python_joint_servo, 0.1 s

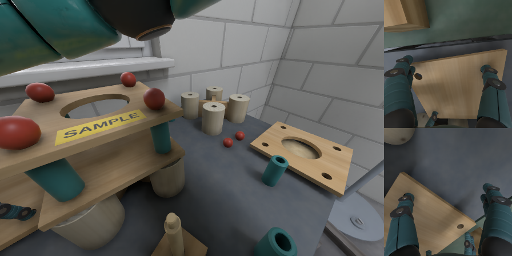R joints 87 6 -83 62 85 -74 -58, 417 133 41, -9 7 -99, -65 75 11, 126, tips 0 -75 146, 12 74 147, -12 74 147. L joints 87 43 -97 60 -79 70 15, 557 240 44, -9 5 -99, 94 -31 -10, 126, tips 0 75 146, 12 -74 147, -12 -74 147. Torso joints 474. Base. Head -46 34. Camera 170 -63 304, 58 -59 -57, -72 -70 0
right.servo_j([1.525, 0.108, -1.448, 1.088, 1.489, -1.284, -1.013])
right.gripper.move(0.126)
right.move_thumb(0.000, -0.075, 0.146)
right.move_index(0.012, 0.074, 0.147)
right.move_middle(-0.012, 0.074, 0.147)
left.servo_j([1.520, 0.751, -1.685, 1.050, -1.379, 1.214, 0.255])
left.gripper.move(0.126)
left.move_thumb(0.000, 0.075, 0.146)
left.move_index(0.012, -0.074, 0.147)
left.move_middle(-0.012, -0.074, 0.147)
torso.move(0.474)
base.move(0.000, 0.000, 0.000)
head.move(-0.797, 0.601)

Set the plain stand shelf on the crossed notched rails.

right.servo_j([1.522, 0.118, -1.449, 1.109, 1.485, -1.283, -1.001])
right.move_middle(-0.012, 0.073, 0.147)
left.servo_j([1.518, 0.743, -1.682, 1.027, -1.375, 1.218, 0.240])
